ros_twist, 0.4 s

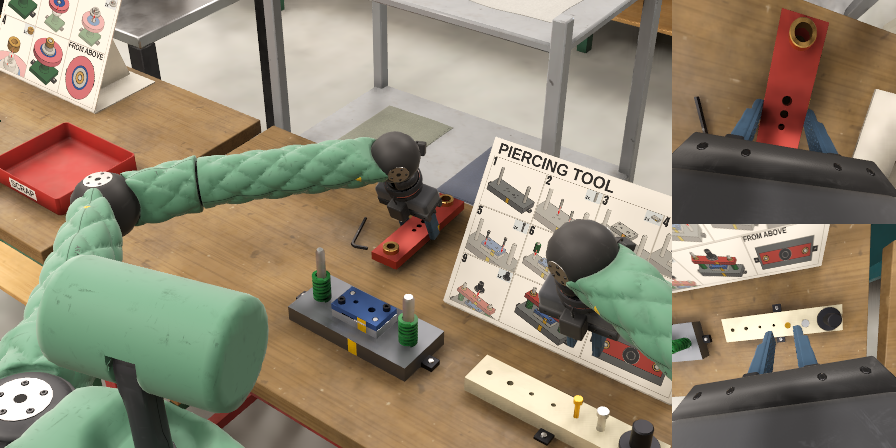R 628 -274 180, 30 -1 -95, -5 -100 0, 26. L 937 151 33, 36 -4 -93, -11 -99 0, 56. Camera -406 -550 1149, 67 45 -59, 52 -85 -4

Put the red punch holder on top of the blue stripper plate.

right_twist: {linear: {x: -0.003, y: 0.000, z: 0.002}, angular: {x: 0.00, y: 0.00, z: 0.00}}
right_gripper: {position: 0.026}
left_twist: {linear: {x: -0.172, y: 0.044, z: 0.168}, angular: {x: 0.01, y: 0.01, z: -1.10}}
left_gripper: {position: 0.044}
